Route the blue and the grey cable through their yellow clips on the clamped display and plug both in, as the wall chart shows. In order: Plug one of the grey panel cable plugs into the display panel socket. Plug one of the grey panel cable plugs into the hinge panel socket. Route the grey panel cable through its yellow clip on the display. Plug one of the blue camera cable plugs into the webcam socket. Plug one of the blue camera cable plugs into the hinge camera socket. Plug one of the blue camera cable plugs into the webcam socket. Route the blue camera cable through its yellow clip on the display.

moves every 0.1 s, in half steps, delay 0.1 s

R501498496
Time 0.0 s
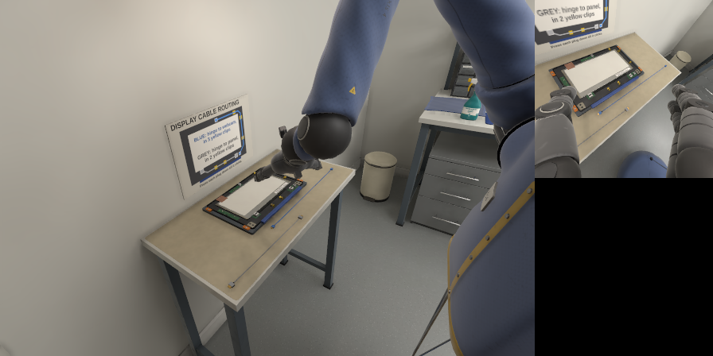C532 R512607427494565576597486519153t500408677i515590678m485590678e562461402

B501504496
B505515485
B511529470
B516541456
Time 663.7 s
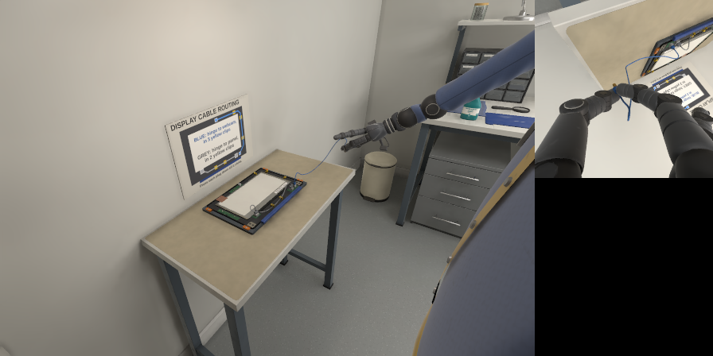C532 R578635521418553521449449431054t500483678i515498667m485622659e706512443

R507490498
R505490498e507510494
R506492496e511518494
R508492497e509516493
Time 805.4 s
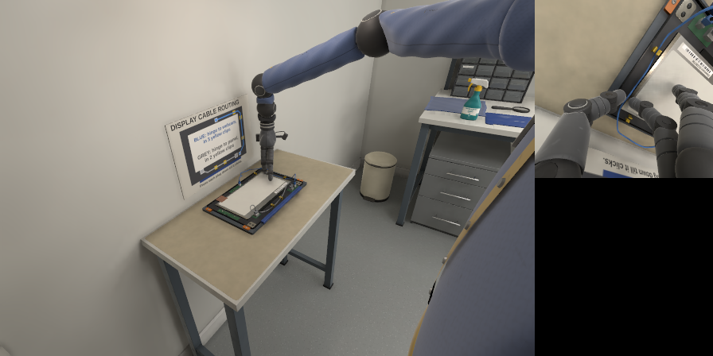C532 R498656519499600491489491401041t500492675i515591678m485519682e580523469

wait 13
Rm500488495
Rm500492496
Rm500496497
Rm500498497
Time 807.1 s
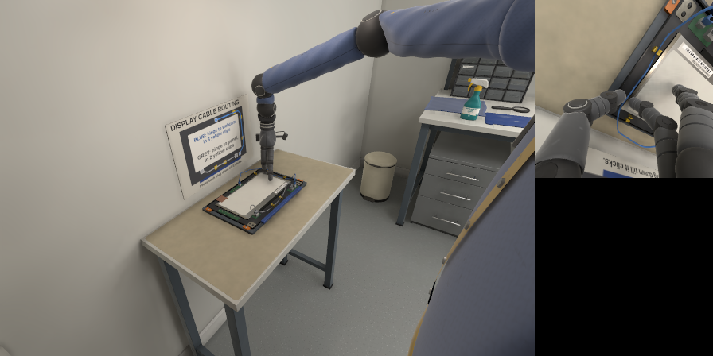C532 R498656519499600491489491401041t500492675i515591678m485520682e580523469

Rm500499498
Rm500503499
Rm500507500
Rm500506499
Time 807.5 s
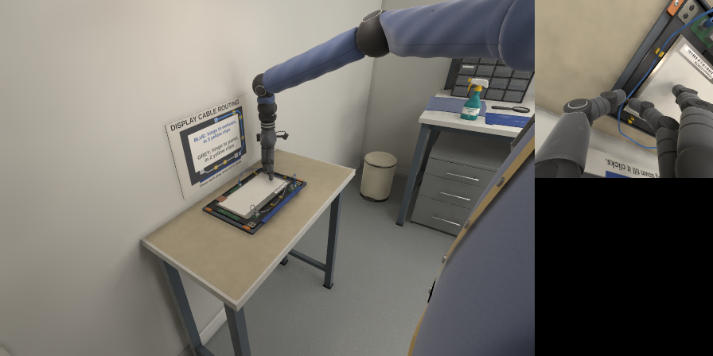C532 R498656520499600492489492401041t500492675i515591678m485519680e580523469

Rm500505499
Rm500503499
hold
hold
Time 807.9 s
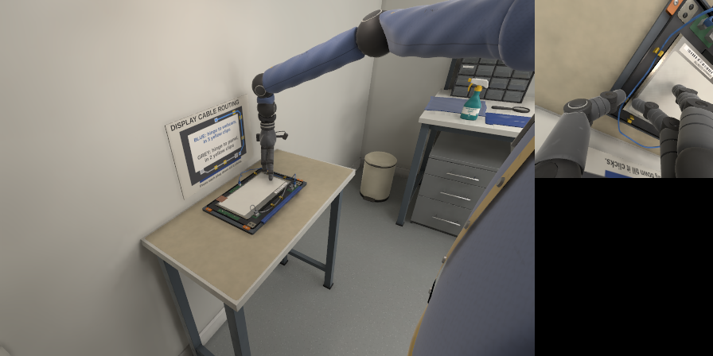C532 R498656520499600492489492401044t500492675i515591678m485526679e580523469

R500494496
R498490493
R498488493
R498488495
hold
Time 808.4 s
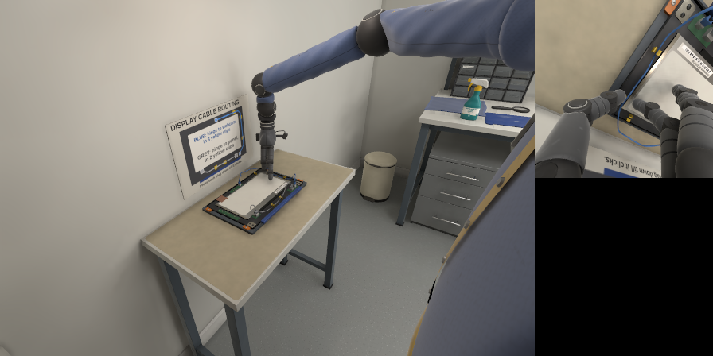C532 R498655519499600492489492401044t500492675i515591678m485526679e581522469

R500494496
hold
hold
Rm500489500
Rm500486499
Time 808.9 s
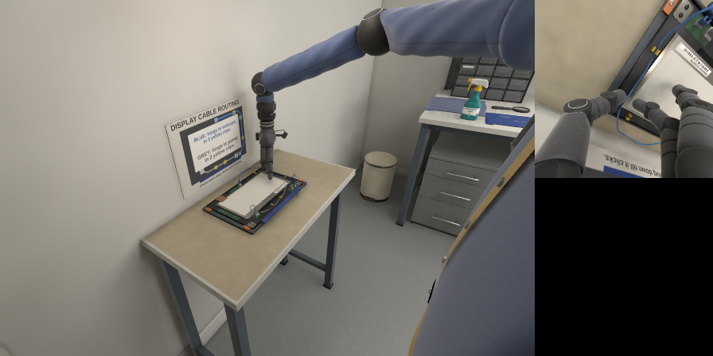C532 R497654519499600492489492401044t500492675i515591678m485526679e581522469

Rm500486499
Rm500489498
hold
hold
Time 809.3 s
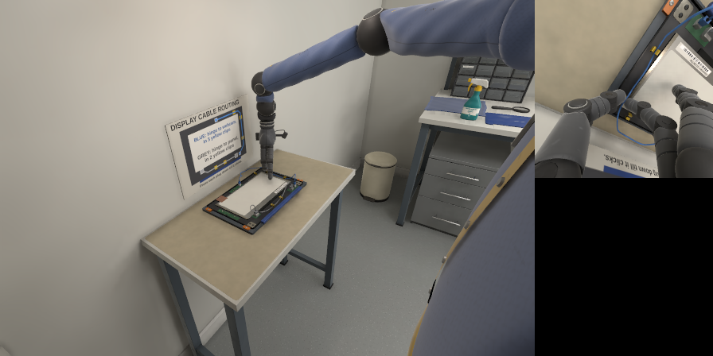C532 R497654519499600492489492401037t500492675i515591678m485511677e581522469

hold
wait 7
R500494500497496497500
R499492502492494493500
R495492502491492490500
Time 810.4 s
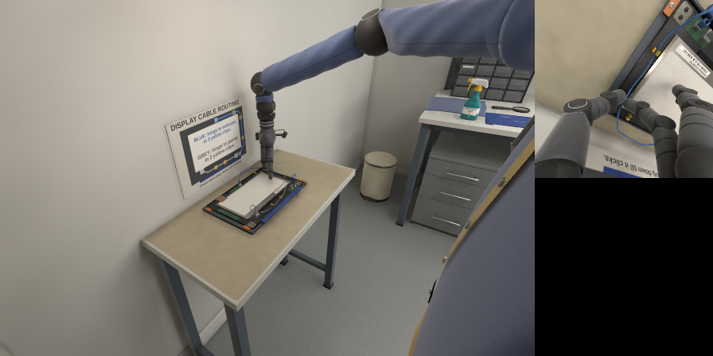C532 R497654519501600490490490401036t500492675i515591678m485510677e579522469

R493492502495492492500
R494492500498494495500
hold
hold
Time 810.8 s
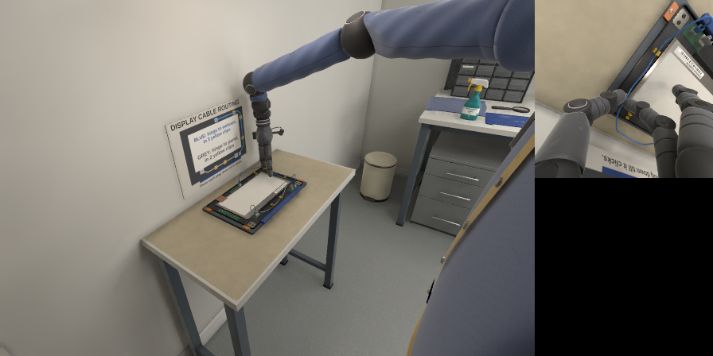C532 R497653520506599486494487401036t500492675i515591678m485510677e569523465

Ri500500498
Ri500493501
Ri500476507
Ri500476506
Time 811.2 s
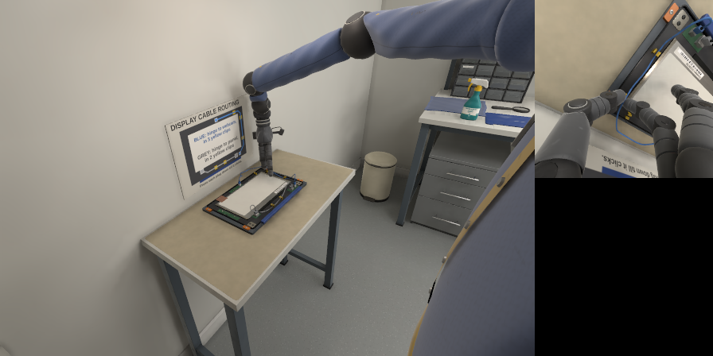C532 R496653520506599486494487401033t500492675i515583680m485510677e568523465

Ri500476505
Ri500476503
Ri500476501
Ri500476500
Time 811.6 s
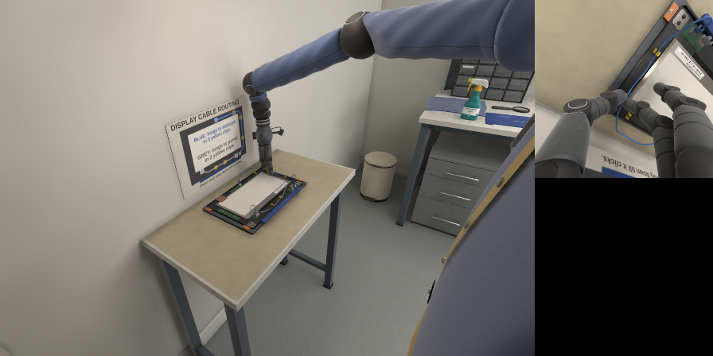C532 R496653520506599486494487401019t500492675i515557685m485510677e568523465

Ri500479499
Ri500483497
Ri500488497
Ri500491497
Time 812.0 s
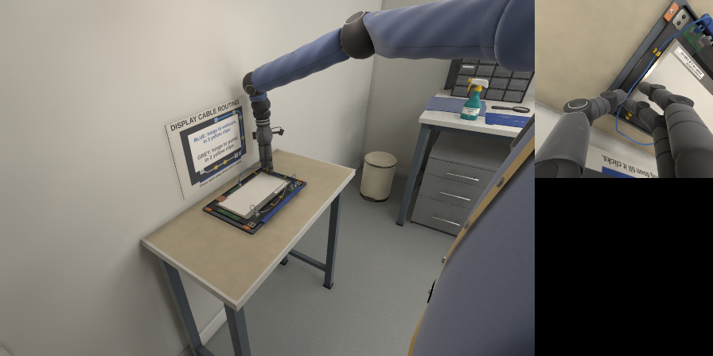C532 R496653520506599486494487401007t500492675i515531684m485510677e568523465

Ri500492496
Ri500493496
hold
hold
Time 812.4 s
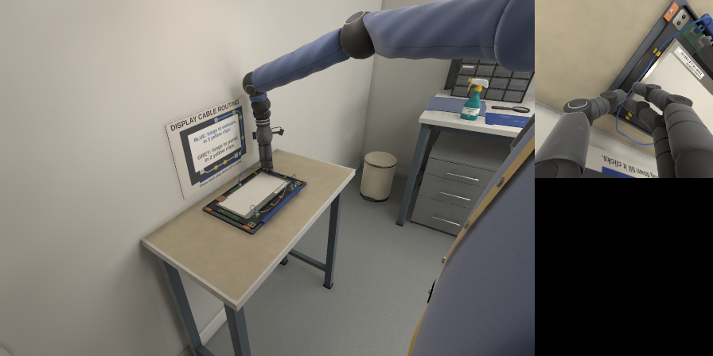C532 R497653520506599486494487401001t500492675i515521678m485510677e568523465

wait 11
R499498497507496505500
R498498499512492507500
R499498497514492508500
R496498499514494508500
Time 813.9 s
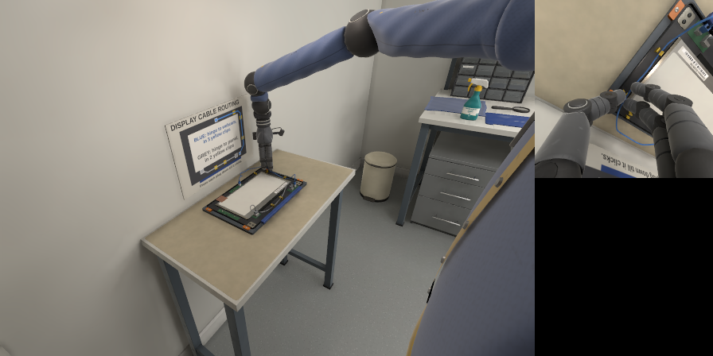C532 R496653521504600492498492400001t500492675i515521678m485510677e574521467

R496500499513496510500
R496500499513496510500
R499502497510496508500e523502507
R497500497507496509500
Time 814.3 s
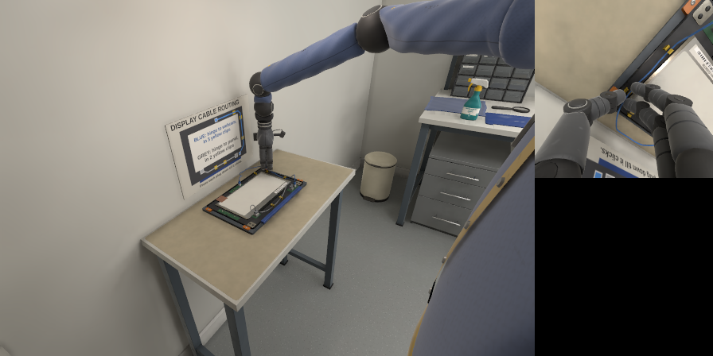C532 R495654521498600502502502400001t500492675i515521678m485510677e582520470

R499498497504496506500
hold
hold
hold
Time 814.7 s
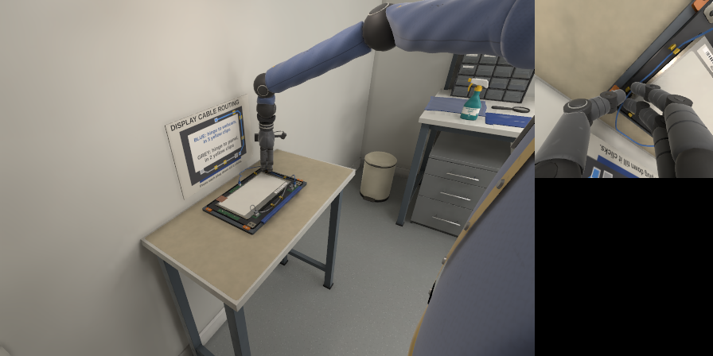C532 R495655521495600504504504400001t500492675i515521678m485510677e585519470

hold
R501500498503500503500
R500502496504498506500
R501504496506498507500
R501502496504498506500
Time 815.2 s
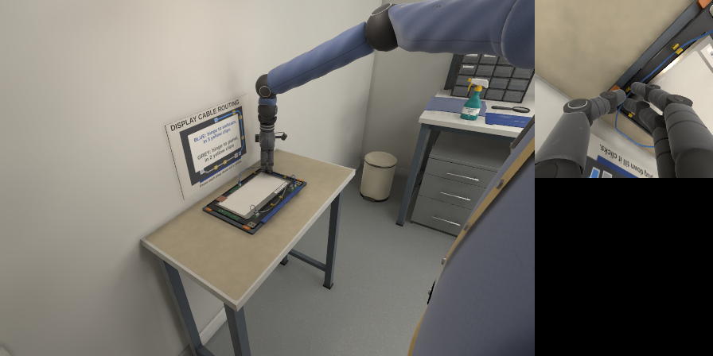C532 R494655521492600506505506400001t500492675i515521678m485510677e587520471

R501500498502500505500
R500496496501500503500
R500496496
hold
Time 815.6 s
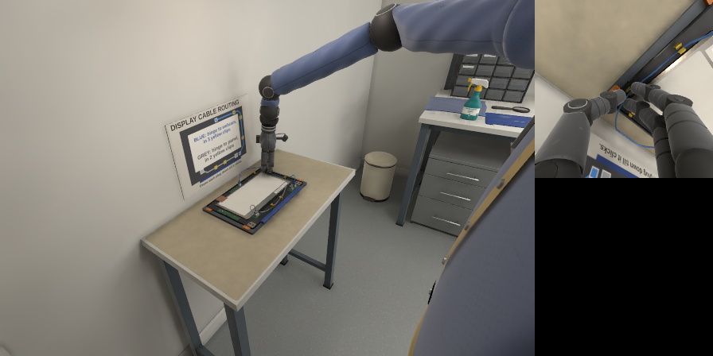C532 R494656521490599508505508400001t500492675i515521678m485510677e590520472

hold
R501498498
R501500498501500503500
hold
hold
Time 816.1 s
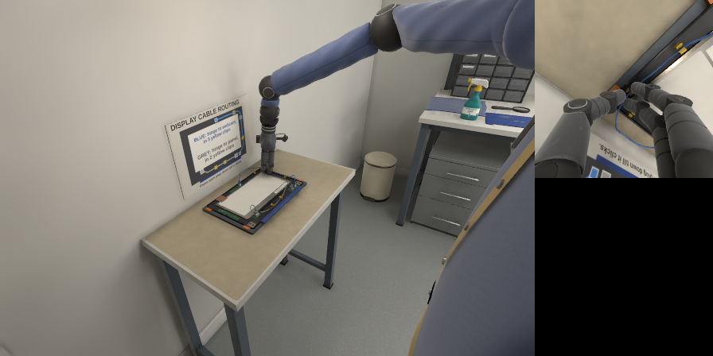C532 R494656521489599508505508400001t500492675i515521678m485510677e591520472

hold
hold
hold
R501498496
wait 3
R501498498
hold
hold
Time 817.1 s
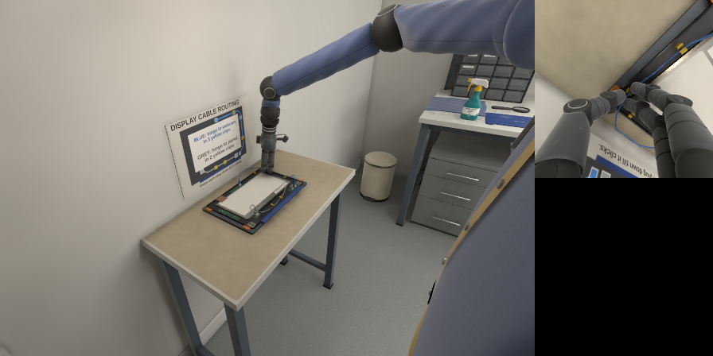C532 R494657521489599508505508400001t500492675i515520678m485510677e591520472

Rt500482502m500501501
hold
Rt500483501
hold
hold
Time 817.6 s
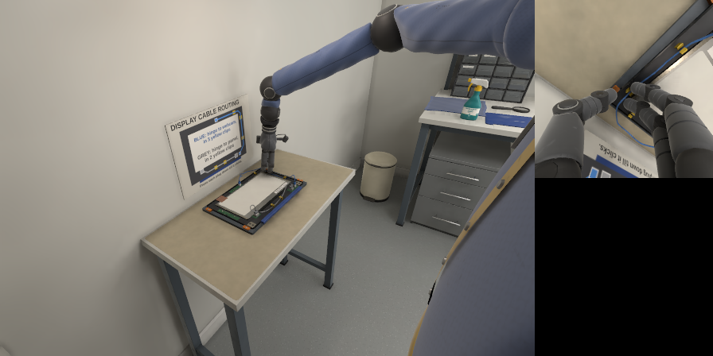C532 R494657521489599508505508400019t500474677i515520678m485511678e591520472

hold
hold
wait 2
R504498495503500510500
R507496494505500521500
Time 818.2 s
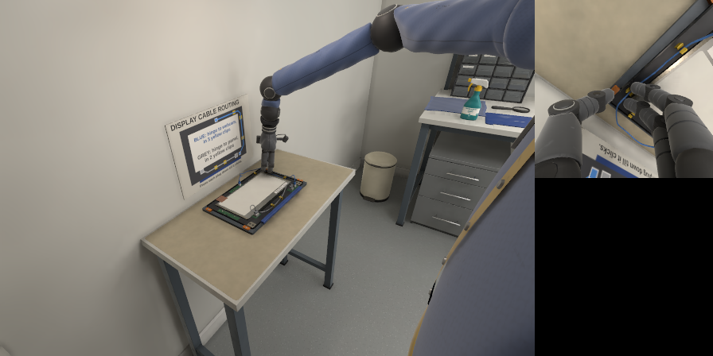C532 R494657521488599508505509400021t500472676i515520678m485511678e591520472

R511494494506502528500
R511494494506504530500
R508494495506508528500i500502501
R507494494507512526500i500503502e570518501
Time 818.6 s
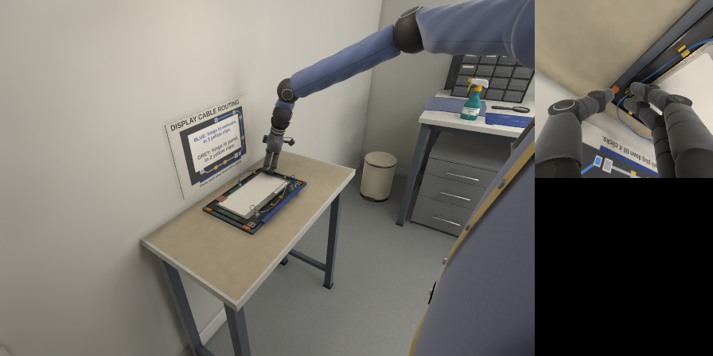C532 R496656521469594514499514401021t500472676i515519677m485511678e612523474

R505494493507516522500i500504502
R507494494506522517500i500505502
R507496494504526512500i500506502
R504498495503528508500i500506501
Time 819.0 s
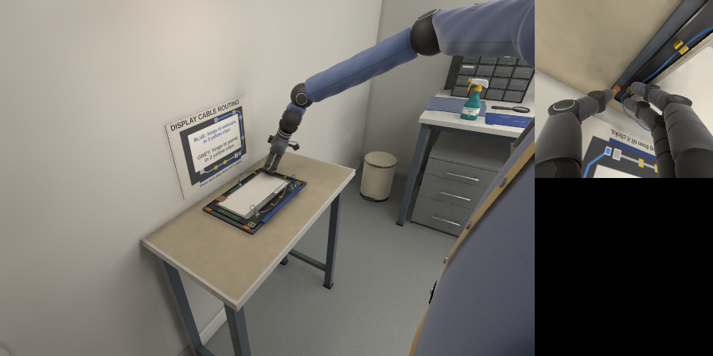C532 R497655521461590522485517403021t500472676i515521678m485511678e621525474

R503498497502528505500
R503498497501528503500
R502500494500526500500i500503500
R500500494500522500500i500501500
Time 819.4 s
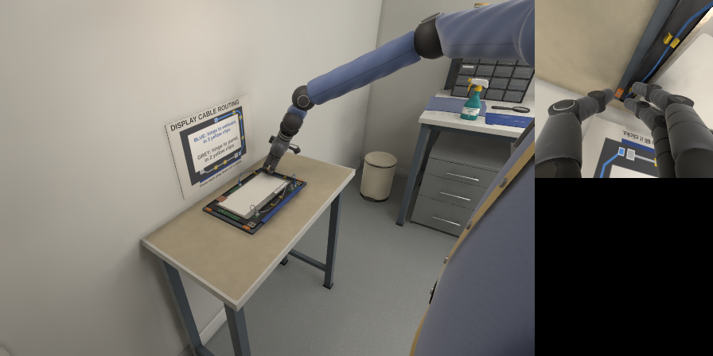C532 R499655521464588530466517408022t500472676i515523678m485511678e624527474

R501498496500514500500i500499500
R501498496i500499501
Ri500497501
Ri500497501
